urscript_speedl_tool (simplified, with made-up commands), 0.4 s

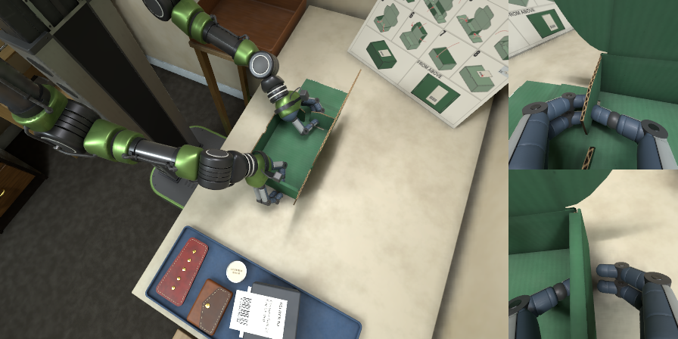R 16 695 203, 49 82 -29, -50 -1 -87, 15, tips 0 -20 127, 12 12 131, -12 12 130. L 142 683 418, 82 53 -21, -32 11 -94, 0, tips 0 4 125, 12 -8 132, -12 -9 130. Base. Camera 706, -8 93 37, 100 9 0

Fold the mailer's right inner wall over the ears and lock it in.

right: speedl(in_tool([0.002, 0.002, 0.006, 0.00, -0.01, 0.00]), a=5)
right: rq_move(224)
right: set_thumb([0.000, 0.000, 0.000])
right: set_index([0.000, 0.000, 0.000])
right: set_middle([0.000, 0.000, 0.000])
left: speedl(in_tool([0.000, 0.002, 0.005, 0.00, -0.01, 0.00]), a=5)
left: rq_move(254)
left: set_thumb([0.000, 0.000, 0.000])
left: set_index([0.000, 0.000, 0.000])
left: set_middle([0.000, 0.000, 0.000])
set_base([-0.001, 0.000, 0.001])
